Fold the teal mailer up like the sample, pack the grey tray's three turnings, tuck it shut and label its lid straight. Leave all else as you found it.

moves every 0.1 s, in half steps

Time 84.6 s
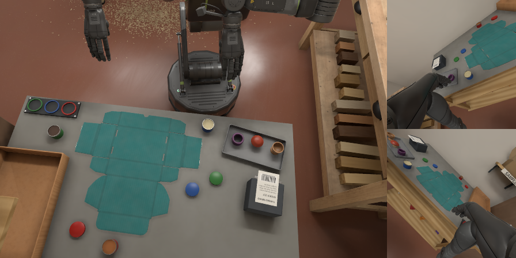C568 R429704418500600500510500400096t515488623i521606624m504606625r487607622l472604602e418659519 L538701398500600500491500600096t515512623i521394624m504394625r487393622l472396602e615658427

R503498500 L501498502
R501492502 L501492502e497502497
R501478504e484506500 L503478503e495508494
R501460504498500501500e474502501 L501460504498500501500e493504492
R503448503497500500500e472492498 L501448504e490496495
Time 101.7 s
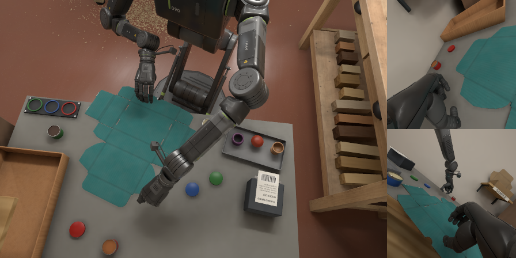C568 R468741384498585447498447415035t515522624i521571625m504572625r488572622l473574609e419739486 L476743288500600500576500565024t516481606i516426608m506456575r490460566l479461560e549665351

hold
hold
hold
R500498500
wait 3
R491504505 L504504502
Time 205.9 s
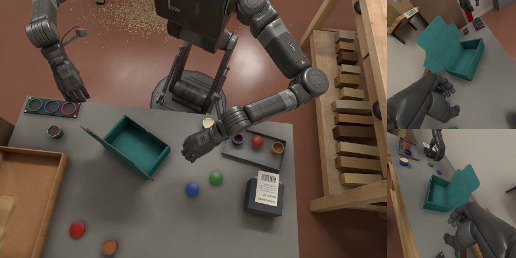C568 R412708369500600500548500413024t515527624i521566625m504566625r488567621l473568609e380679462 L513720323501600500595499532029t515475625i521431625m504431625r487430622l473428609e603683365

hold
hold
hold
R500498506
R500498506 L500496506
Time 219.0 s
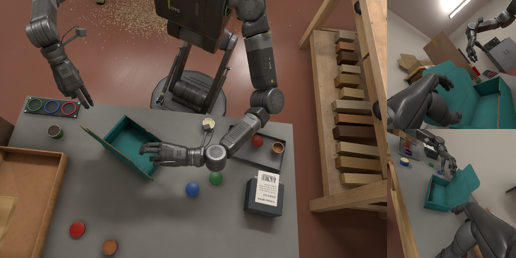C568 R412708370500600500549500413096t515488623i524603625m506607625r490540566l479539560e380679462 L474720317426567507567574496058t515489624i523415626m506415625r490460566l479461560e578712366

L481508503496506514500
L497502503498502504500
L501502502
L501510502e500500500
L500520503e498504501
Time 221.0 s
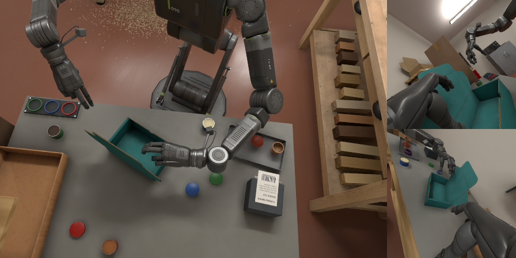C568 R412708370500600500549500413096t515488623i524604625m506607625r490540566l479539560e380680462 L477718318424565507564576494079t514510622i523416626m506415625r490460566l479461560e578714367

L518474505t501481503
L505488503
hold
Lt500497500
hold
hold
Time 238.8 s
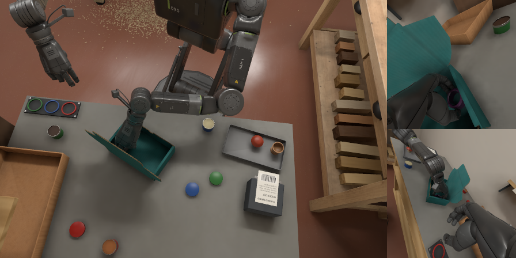C568 R405698379500600500549500413026t515526624i523567625m506568625r490540566l479539560e378676471 L448747337500600500554500584042t515483624i524423626m506428625r490458556l478458551e541707362

Lt500505500i500494500m500493500r500500501l500501501
Lt500508500i500492500m500489500r500502503l500502504
Li500494500m500490500r500501506l500501503
Ll501502503
Lr500500503l501501504
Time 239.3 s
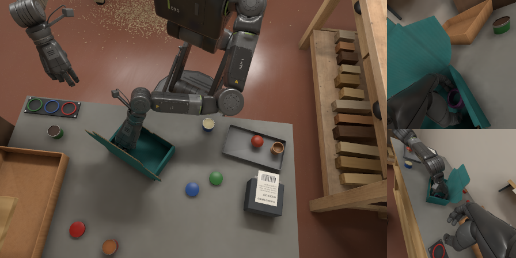C568 R405698379500600500549500413026t515526624i523567625m506568625r490540566l479539560e378676471 L448747337500600500554500584060t515490625i524415626m506416625r490460562l478460555e541707362

Li499500500r500500502l501501504
Lr500500502l500499503
Lr500500502l500500502
Lr500500502
Lr500500502
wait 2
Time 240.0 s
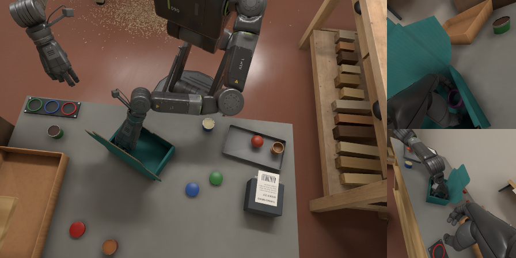C568 R405698379500600500549500413026t515526624i523567625m506568625r490540566l479539560e378676471 L448747337500600500554500584061t515491624i523415626m506416625r490460566l478461560e541707362

L503480503e499486493
L504458502
L508428501
L516412500
L535410491
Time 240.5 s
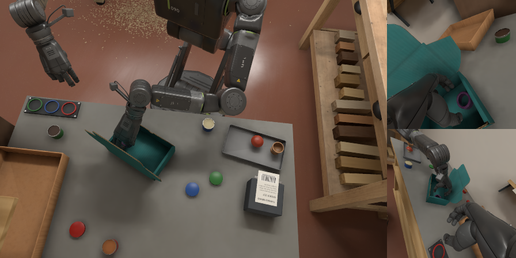C568 R405698379500600500549500413026t515526624i523567625m506568625r490540566l479539560e378676471 L450732337500600500554500584061t515491624i523415626m506415625r490460566l478461560e541701359

L558430478
L579458463
L590478451e580486486
L595492444e587488490
L598496441
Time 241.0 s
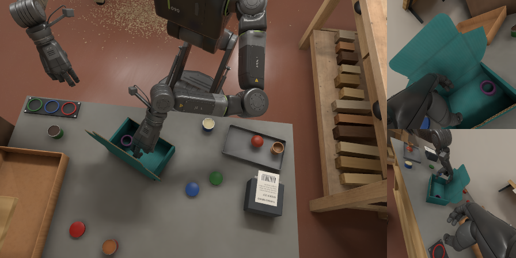C568 R405698379500600500549500413026t515526624i523567625m506568625r490540566l479539560e378676471 L470725326500600500554500584061t515491624i523415626m506415625r490460566l478461560e558697356

L598498441
L599498446500502500500t500503500i500497500m500497500
L599498459500506500500t500504500m500496500
L602500477500514500500
R501498502 L608500502500522500500
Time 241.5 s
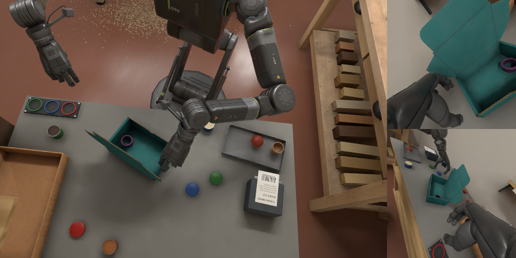C568 R405698379500600500549500413026t515526624i523567625m506568625r490540566l479539560e378676471 L495725316500600500560500580067t515495624i523412626m506412625r490460566l478461560e580695358

L609498519500530500500e615474538
L610498529502532499500
L609496530502534499500
L609498530500534500500
L611498530500534500500
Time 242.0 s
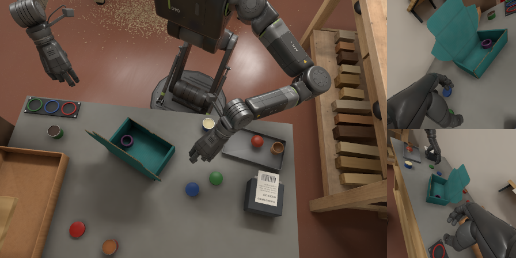C568 R405698379500600500549500413026t515526624i523567625m506568625r490540566l479539560e378676471 L522725323500600499580500560068t515495624i523412626m506412625r490460566l478461560e608687370

L610502532501532502500
L609504530501530502500
L609510530502526499500
L609512530502524499500
L609516530502522499500
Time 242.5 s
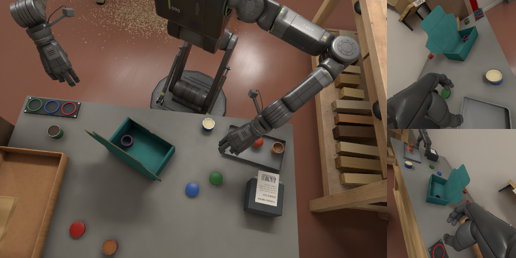C568 R405698379500600500549500413026t515526624i523567625m506568625r490540566l479539560e378676471 L549727330500600500592500540068t515495624i523412626m506412625r490460566l478461560e627671388

L607516529500522500500
L606516530500522500500
L603514530500522500500
L589512526500520500500
L567508519500516500500
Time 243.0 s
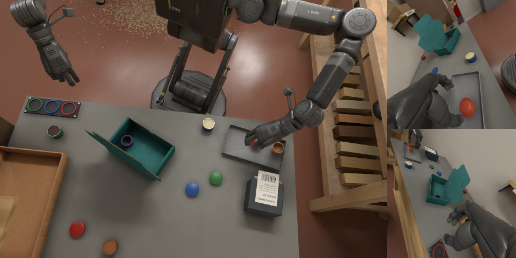C568 R405698380500600500549500413026t515526624i523567625m506568625r490540566l479539560e378676471 L574731337500600499597500524068t515495624i523412626m506412625r490460566l478461560e633656402

L538504510
L514500504502504499500
hold
hold
hold
hold
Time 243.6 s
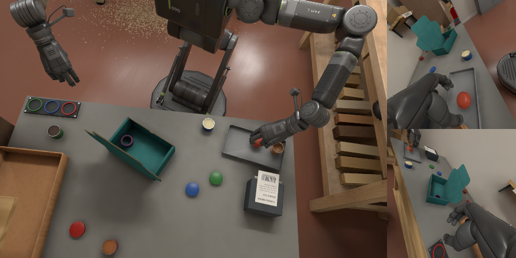C568 R405698379500600500549500413026t515526624i523567625m506568625r490540566l479539560e378676471 L577731337500600500598500521068t515495624i523412626m506412625r490460566l478461560e634655403

L496500501
R496500501 L494500502
hold
hold
hold
L495510504
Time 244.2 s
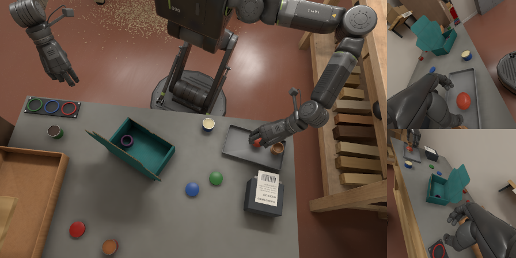C568 R405698379500600500549500413026t515526624i523567625m506568625r490540566l479539560e378676471 L577732338500600500598500521068t515495624i523412626m506412625r490460566l478461560e634655403

L492524507
L491540508
L491546505
L493542504
L497534503
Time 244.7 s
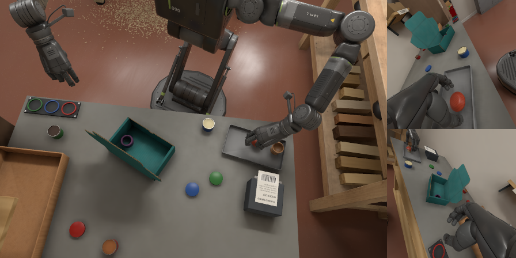C568 R405698379500600500549500413026t515526624i523567625m506568625r490540566l479539560e378676471 L575741339500600500598500521068t515495624i523412626m506412625r490460566l478461560e633658400

L498520501
hold
hold
Lt500497500i500502500m500503500
Lt500495500i500504500m500505500
Lm500505500
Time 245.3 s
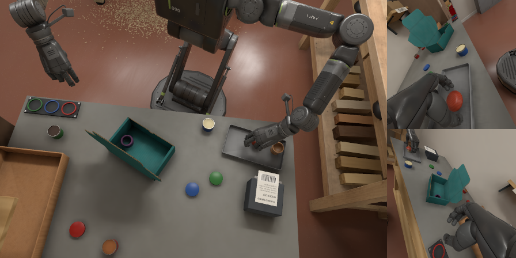C568 R405698379500600500549500413026t515526624i523567625m506568625r490540566l479539560e378676471 L575744339500600500598500521063t515493624i523414626m506414625r490460566l478461560e633659399

Lt500496500i500504500m500505500
Lt500496500i500504500m500505500
Lt500496500i500504500m500505500
Lt500496500i500505500m500505500
Lt500496500i500505500m500505500
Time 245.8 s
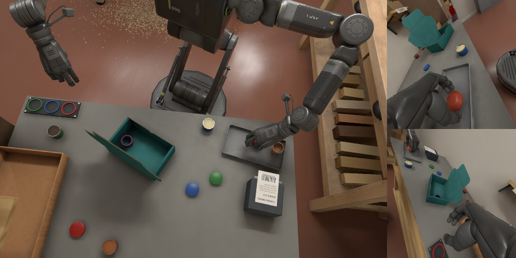C568 R405698379500600500549500413026t515526624i523567625m506568625r490540566l479539560e378676471 L575744339500600500598500521050t515487624i523420626m506422625r490460566l478461560e633659399

Lt500496500i500505500m500505500
Lt500496500i500505500m500505500
Lt500501500i500506500m500499500
Lt500498500i500501500m500501500
Lt501491499i500503499m500503499r500500499l501499499
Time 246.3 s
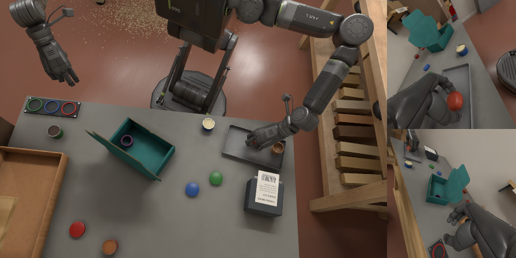C568 R405698379500600500549500413026t515526624i523567625m506568625r490540566l479539560e378676471 L575744339500600500598500521046t515486625i524426626m506425625r490460566l478461560e633659399

Lt501485498i500504499m500506499r500500497l501500497
Lt501484497i499507498m500507498l501499497
Lt501484498i499508499m500508498r500500497
Li499509499m500509498r500500497l501500497
Ll500500498
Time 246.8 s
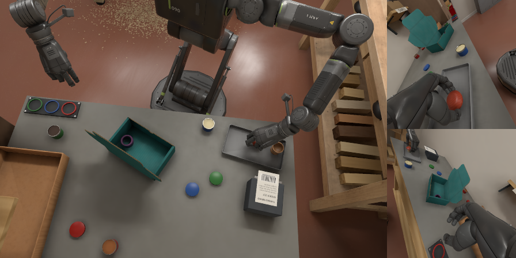C568 R405698379500600500549500413026t515526624i523567625m506568625r490540566l479539560e378676471 L575744339500600500598500521042t515483625i524426626m506426625r490460562l479460556e633659399

Lm500508498r500500497l500500498
Lt501484497r500499497l500500498
L500492500
L500480503r500499497l500499498
L492462499
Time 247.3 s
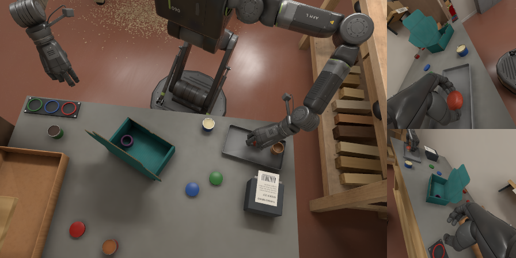C568 R405698379500600500549500413026t515526624i523567625m506568625r490540566l479539560e378676471 L575742339500600500598500521042t515484624i524426626m506426625r490459558l479460553e633658400

L479446494500496500500
L458436489500492500500r500499499l500499499
L436434481500486500500
L415442476500484500500
L406456471500482500500r499499499
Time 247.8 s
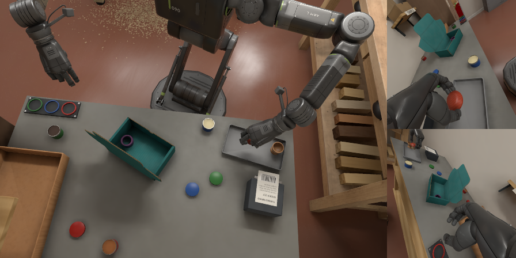C568 R405698380500600500549500413026t515526624i523567625m506568625r490540566l479539560e378676471 L563728335500600500596500529042t515484624i524426626m506426625r490458556l478459551e632659398

L399470469498480501500
L394484467498478501500
L392492467500478503500e452582430
L390496466501476502500
L390496466500476500500
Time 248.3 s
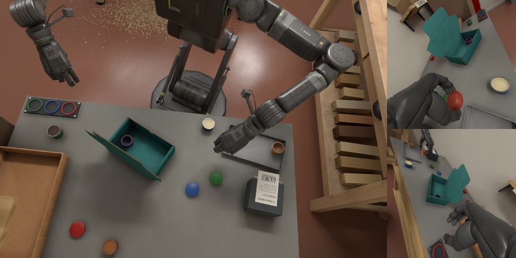C568 R405698379500600500549500413026t515526624i523567625m506568625r490540566l479539560e378676471 L537724327499600500589500545042t515484624i524426626m506426625r489457556l478459551e622678382

L393498469499478498500
L393498469497478500500
L393498469498478501500
L393498469500478500500
L394498467500478500500
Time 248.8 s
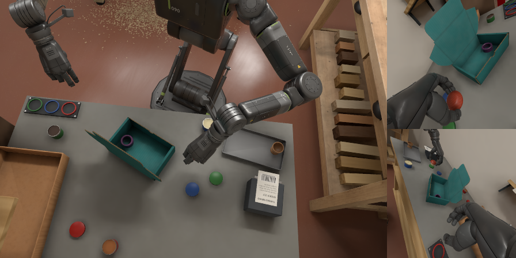C568 R404698379500600500549500413026t515526624i523567625m506568625r490540566l479539560e378676471 L511724318500600500579500562042t515484624i524426626m506426625r489457556l478459551e599691365

L393498474500478500500
L396498484497480500500
L400500505497480500500
L402500527498480501500e409508481
L405502546498480501500e414508487
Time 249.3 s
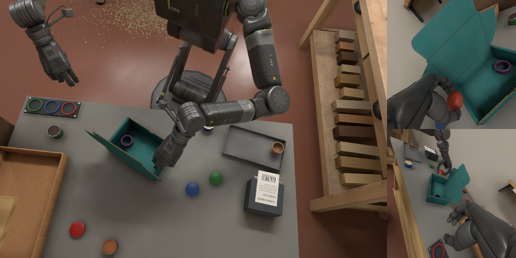C568 R404698379500600500549500413026t515526624i523567625m506568625r490540566l479539560e378676471 L484725316500600501566500575042t515484624i524426626m506426625r489457556l478459551e574696357

L404502554498482501500
L408504556500482500500
L416502552500484500500
L439500540500488500500
L472500519
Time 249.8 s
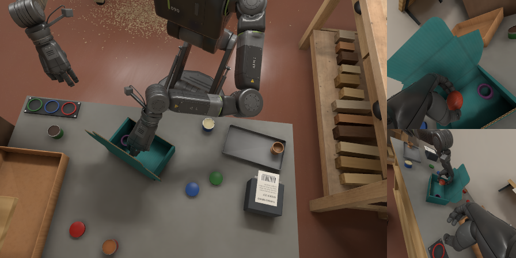C568 R404698379500600500549500413026t515526624i523567625m506568625r490540566l479539560e378676471 L462726329500600500555500584042t515484624i524426626m506426625r489457556l478459551e553698356

L495498504498498501500
hold
L504498502
hold
hold
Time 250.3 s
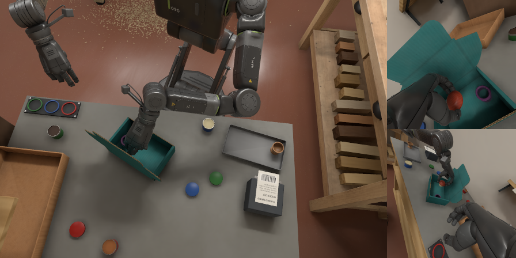C568 R404698379500600500549500413026t515526624i523567625m506568625r490540566l479539560e378676471 L461726329500600499554501584042t515484624i524426626m506426625r489457556l478459551e552698357

L504498502
R506496500
L506498500
hold
hold
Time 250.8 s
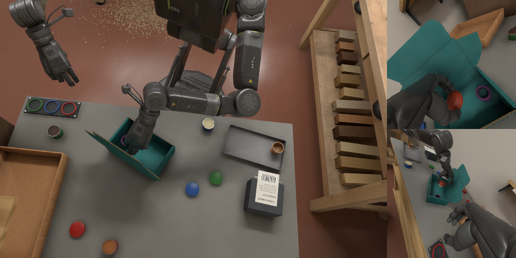C568 R404698379500600500549500413026t515526624i523567625m506568625r490540566l479539560e378676471 L462726329500600500554501584042t515484624i524426626m506426625r489457556l478459551e552699357

hold
L501512502
L501530502
L501556502
L503568500
L503568500500498500500e505524512
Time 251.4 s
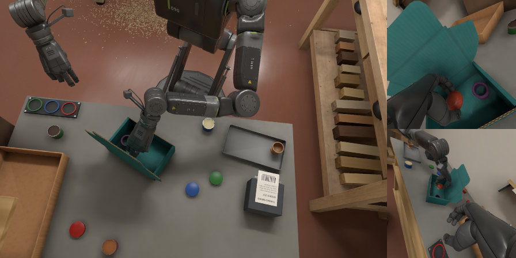C568 R404698379500600500549500413026t515526624i523567625m506568625r490540566l479539560e378676471 L462736329500600500554500584042t515484624i524426626m506426625r489457556l478459551e553703359

L503552500
L501534502500500500500
L501518502t501488499i499506499m500506499
L501506502t500496500i500502500m500502500
Lt500501500i500499500m500499500
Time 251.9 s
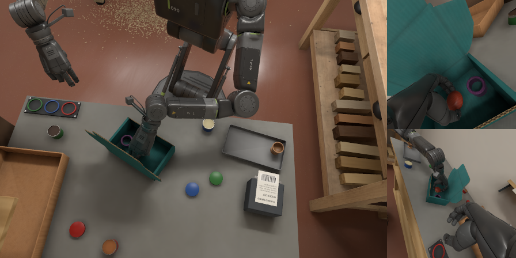C568 R404698379500600500549500413026t515526624i523567625m506568625r490540566l479539560e378675471 L461744329500600500554500584044t515485625i524426626m506426626r489457556l478459551e553706360

Lt500501500i500498500
L503500500t500502500i500498500m500498500
Lt500502500i500498500m500498500
Lt500505500i500493500m500493500r500501501l500501501
Lt500507500i500491500m500491500r501503503l500501504
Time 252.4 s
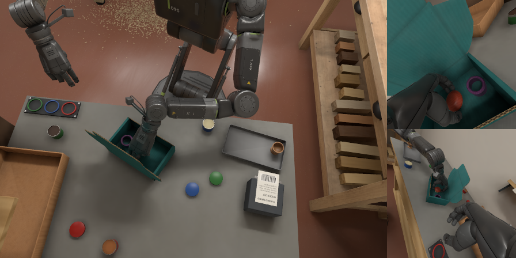C568 R404698379500600500549500413026t515526624i523567625m506568625r490540566l479539560e378676471 L461744329500600500554500584051t515488625i524422626m506422626r490458556l478459551e553706360

Lt500505500r500502506l500501503
Lt500502500l501501505
Lr500500503l501501504
Lr500500502l501501504
Lr500500502
Lr500500502
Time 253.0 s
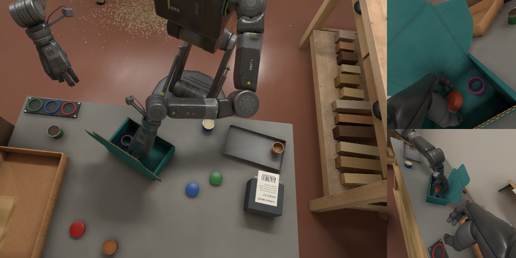C568 R404698379500600500549500413026t515526624i523567625m506568625r490540566l479539560e378675471 L462744329500600500554500584062t515492625i524415626m506415626r490460563l479461559e553706360

Lr500500502l500500501
Lr500500502
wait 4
L503480503
L504458502
L511430501
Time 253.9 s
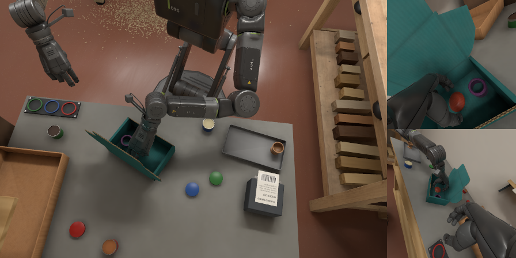C568 R404698379500600500549500413026t515526624i523567625m506568625r490540566l479539560e378676471 L462739329500600500554500584062t515492625i524415626m506415626r490460566l478461559e553705359

L524416497
L546420486
L569442472
L585468458e573478492
L593486451e581482498
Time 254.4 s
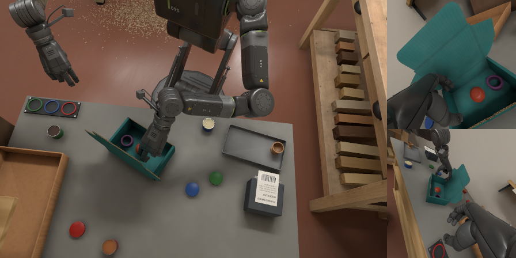C568 R405698379500600500549500413026t515526624i523567625m506568625r490540566l479539560e378676471 L476725323500600500554500584062t515492625i524415626m506415626r490460566l478461559e563698356

L600496450
L601498460
L605498480500502500500
L609498497
L611498509500502500500
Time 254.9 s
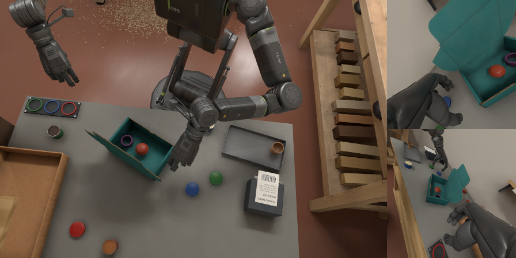C568 R405698379500600500549500413026t515526624i523567625m506568625r490540566l479539560e378676471 L502725317500600500555500584062t515492625i524415626m506415626r490460566l478461559e586695360

L612500516500502500500
L611498517500504500500
L611498517502504499500
R501498502 L612498516502504499500e598442561
L611500517
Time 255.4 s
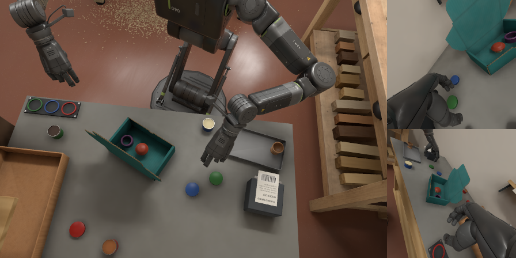C568 R405698379500600500549500413026t515526624i523567625m506568625r490540566l479539560e378676471 L530725321500600500557500582062t515492625i524415626m506415626r490460566l478461559e612686374

L611500517500502500500
L611502517500502500500
L611506517500502500500
L611512517
L611514517500502500500
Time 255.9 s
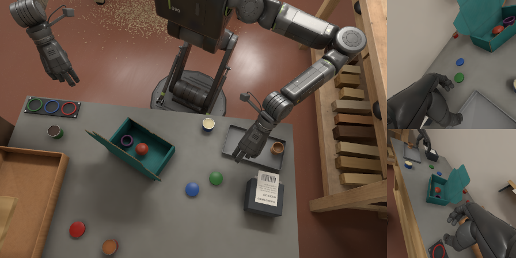C568 R405698379500600500549500413026t515526624i523567625m506568625r490540566l479539560e378676471 L558727325500600499558501581062t515492625i524415626m506415626r490460566l478461559e630666393

L609512516500504500500
L609512516
L608512514
L609514516502502499500
L604512516
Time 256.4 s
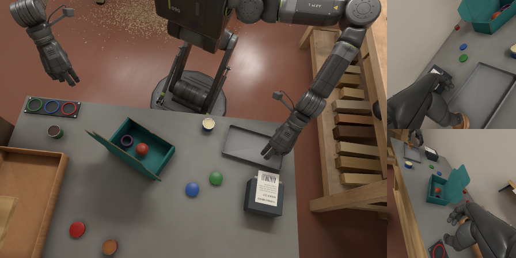C568 R405698379500600500549500413026t515526624i523567625m506568625r490540566l479539560e378676471 L585731329500600500560500580062t515492625i524415626m506415626r490460566l478461559e634649407

L583508513
L562506510500502500500
L531504505
L510500502
hold
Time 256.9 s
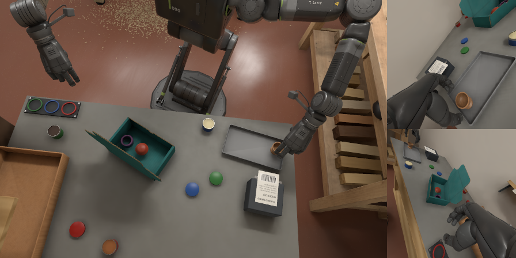C568 R405698379500600500549500413026t515526624i523567625m506568625r490540566l479539560e378676471 L596732330500600500561501579062t515492625i524415626m506415626r490460566l478461559e636648413

hold
hold
hold
R496500501 L496498498
hold
hold
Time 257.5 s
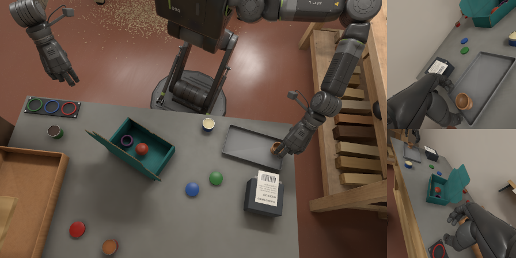C568 R405698379500600500549500413026t515526624i523567625m506568625r490540566l479539560e378676471 L596732330500600500561500579062t515492625i524415626m506415626r490460566l478461559e636648413

R497500500
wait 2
L496510501
L494522502
L494536502
L498540501
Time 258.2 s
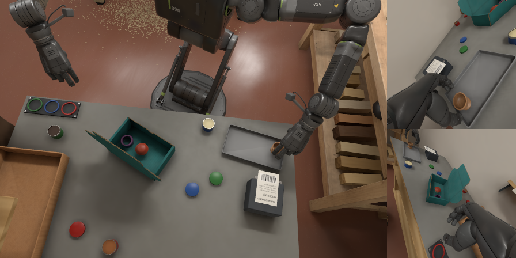C568 R405698379500600500549500413026t515526624i523567625m506568625r490540566l479539560e378676471 L595736330500600500561500579062t515492625i524415626m506415626r490460566l478461559e635650411

L498536501
L498526501
L498512501
hold
hold
Lt500498500i500501500m500503500
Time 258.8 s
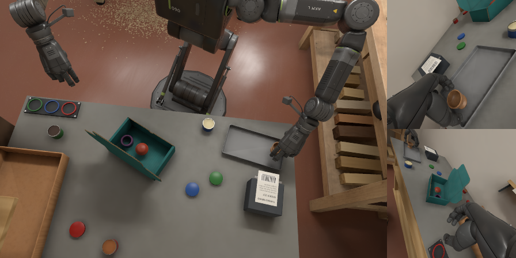C568 R405698379500600500549500413026t515526624i523567625m506568625r490540566l479539560e378676471 L595742330500600500561500579062t515492625i524415626m506415626r490460566l478461559e635652409

Lt500496500i500503500m500505500
Lm500505500
Lt500496500i500504500m500505500
Lt500496500i500504500m500505500
Lt500496500i500504500m500506500
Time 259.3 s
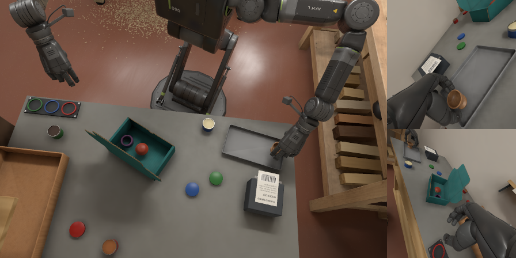C568 R405698379500600500549500413026t515526624i523567625m506568625r490540566l479539560e378676471 L595742331500600500561500579050t515487625i524420626m506423626r490460566l478461559e635652409

Lt500496500i500505500m500506500
Lt500496500i500506500m500506500
Lt500496500i500506500m500506500
Lt500495500i500507500m500506500
Lt500495500i500507500m500506500
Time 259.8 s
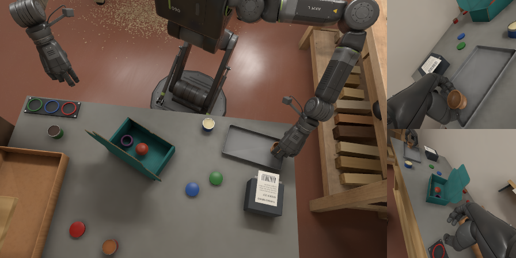C568 R405698379500600500549500413026t515526624i523567625m506568625r490540566l479539560e378676471 L595742330500600500561500579038t515482625i524427626m506431626r490460566l478461559e635652409

Lt500498499i500502499m500501499
Lt501492499i499503499m500502499r500500499l501500499
Lt501486497i499505498m500504497r500500497l501500497
Lt501484497i499508499m500507498
Li499508498r500500497
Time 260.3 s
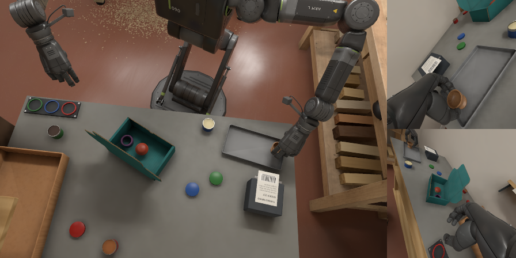C568 R405698379500600500549500413026t515526624i523567625m506568625r490540566l479539560e378676471 L595742330500600500561500579035t515480624i524428626m506432625r490460563l479461557e635652409

Lt501485497i499509498m500508498r500500497l501500497
hold
Lr500500497
Lr500499497l500500498
L500492500
L500480500
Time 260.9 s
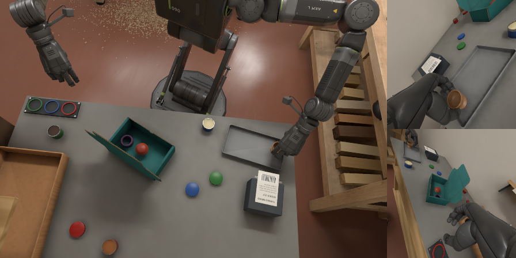C568 R405698379500600500549500413026t515526624i523567625m506568625r490540566l479539560e378676471 L595742331500600500561500579035t515481624i524429625m507432625r490460559l479461553e635652409

L492464499r500499498l500499499
L477448498
L455438494
L430438490500498500500t502485497r499499499l500499499
L410444485e493504474
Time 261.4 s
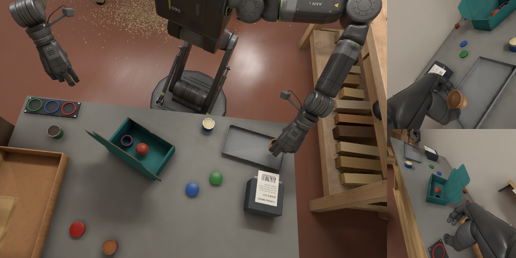C568 R405698379500600500549500413026t515526624i523567625m506568625r490540566l479539560e378676471 L587730329500600499561500580035t515481624i524429625m507432625r490459557l478460552e634647410

L400454483
L395464483501498502500r500498499l500499499
L395480483
L391490481
L389496483498498501500
